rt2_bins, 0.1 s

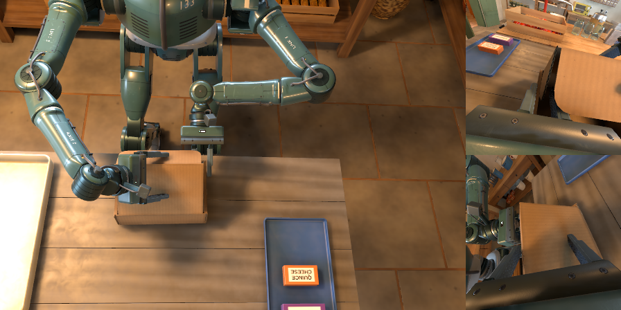R 536 15 169, -36 67 -64, 88 2 -48, 93. L 503 113 119, 89 3 -45, 2 -100 -1, 25. Base. Camera 958 92 1176, -43 9 -90, 1 100 9

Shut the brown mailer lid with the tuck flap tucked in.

0 128 128 128 128 128 128 42 118 127 129 129 133 126 196 128 128 128
